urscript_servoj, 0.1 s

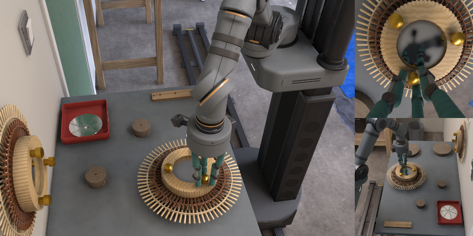R joints -49 -7 37 101 -13 49 -134, 378 436 100, 0 0 -100, -5 -100 0, 27. Torso joints 779. Camera 544 1011 886, -12 -71 -69, -99 16 0
servoj([-0.8494, -0.1277, 0.6493, 1.7570, -0.2233, 0.8564, -2.3428])
rq_move(201)
set_torso([0.779])

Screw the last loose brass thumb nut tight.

servoj([-0.8056, -0.1904, 0.6522, 1.7506, -0.2254, 0.8607, -2.6298])
rq_move(227)
